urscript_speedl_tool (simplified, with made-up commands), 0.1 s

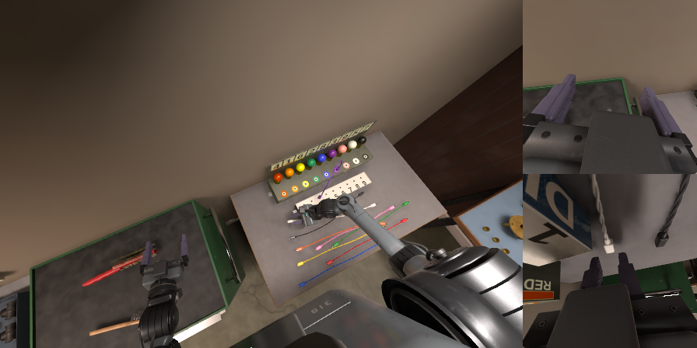R 162 959 129, -62 78 -12, 20 1 -98, 26. L -304 639 13, -27 40 87, 96 18 22, 94. Base. Head -25 68. Camera 1004, 0 93 37, 100 0 0

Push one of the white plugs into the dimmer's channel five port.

right: speedl(in_tool([0.020, 0.004, 0.036, 0.00, -0.02, 0.07]), a=5)
right: rq_move(185)
left: speedl(in_tool([0.000, 0.000, 0.000, 0.00, 0.00, 0.00]), a=5)
left: rq_move(0)
set_base([0.000, 0.000, 0.00])
set_head([0.00, 0.00])
